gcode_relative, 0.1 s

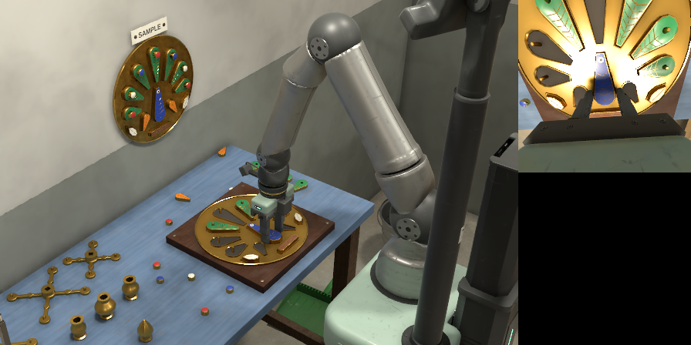R 411 -24 42, 0 0 -100, -1 -100 0, 44. Camera -382 1093 1124, 50 -67 -55, -80 -60 0

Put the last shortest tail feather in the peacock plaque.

G91 G1 X0.2 Y-1.1 Z6.5 A0.0 B0.0 C-0.2 S44.0
